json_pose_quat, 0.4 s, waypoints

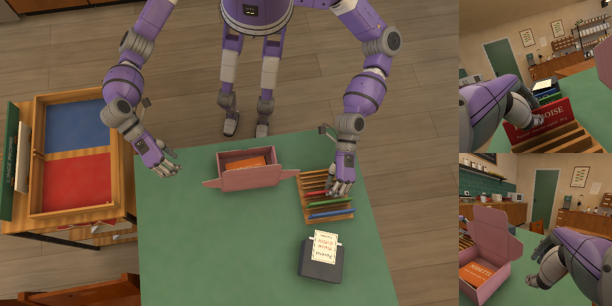R 604 -126 1014, -5 54 -84, 84 48 26, 30, tips 15 24 125, 21 69 125, 4 69 125, -12 70 122. L 573 362 913, 53 -17 -83, -83 -31 -47, 5, tips 16 -36 125, 21 -57 125, 4 -55 125, -13 -53 122. Base. Camera 888 125 2005, -33 -9 -94, -20 98 -2
{"right": {"position": [0.604, -0.126, 1.014], "rotation": [0.157, -0.452, -0.845, -0.236], "gripper": 0.030, "thumb": [0.015, 0.024, 0.125], "index": [0.021, 0.069, 0.125], "middle": [0.004, 0.069, 0.125], "ring": [-0.012, 0.070, 0.122]}, "left": {"position": [0.573, 0.362, 0.913], "rotation": [0.097, -0.760, 0.581, -0.274], "gripper": 0.005, "thumb": [0.016, -0.036, 0.125], "index": [0.021, -0.057, 0.125], "middle": [0.004, -0.055, 0.125], "ring": [-0.013, -0.053, 0.122]}, "base": [0.000, 0.000, 0.000]}

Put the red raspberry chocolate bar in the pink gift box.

{"right": {"thumb": [0.015, 0.024, 0.124], "index": [0.021, 0.068, 0.125], "middle": [0.004, 0.068, 0.125]}, "left": {"position": [0.563, 0.360, 0.953], "rotation": [0.097, -0.760, 0.581, -0.275], "gripper": 0.000, "thumb": [0.017, -0.055, 0.118], "index": [0.021, -0.048, 0.122], "middle": [0.005, -0.050, 0.123], "ring": [-0.012, -0.049, 0.120]}}
